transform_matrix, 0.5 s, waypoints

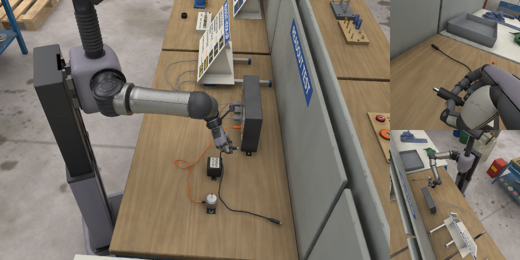R 485 -233 94, 52 -23 -82, -41 -91 0, 3, tips 14 27 90, 15 47 92, 6 38 52, -8 36 47. Base. Camera 49 -1067 1135, 22 67 -71, 95 -32 0
matrix: 0.751 -0.408 0.519 0.485 -0.334 -0.913 -0.235 -0.233 0.570 0.003 -0.822 0.094; gripper: 0.003; thumb: 0.014 0.027 0.090; index: 0.015 0.047 0.092; middle: 0.006 0.038 0.052; ring: -0.008 0.036 0.047
base: 0.000 0.000 0.000

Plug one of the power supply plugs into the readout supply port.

matrix: 0.762 -0.399 0.510 0.501 -0.331 -0.917 -0.222 -0.126 0.557 0.000 -0.831 0.060; gripper: 0.000; thumb: 0.015 0.033 0.088; index: 0.016 0.041 0.088
